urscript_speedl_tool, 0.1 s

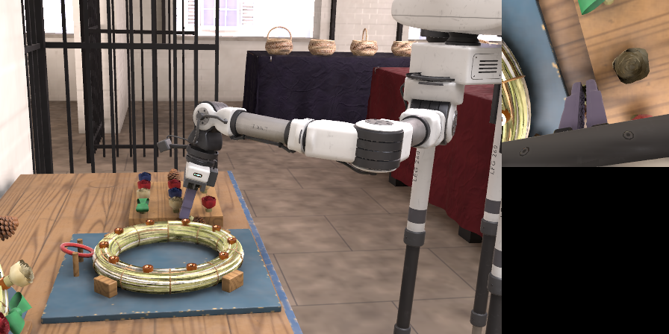R -136 440 1258, -26 96 -2, -9 -1 100, 5. Base. Camera 482, 1 26 97, 100 -2 0

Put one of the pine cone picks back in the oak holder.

speedl(in_tool([0.017, 0.002, -0.065, 0.00, 0.00, 0.00]), a=5)
rq_move(242)
set_base([0.000, 0.000, 0.00])
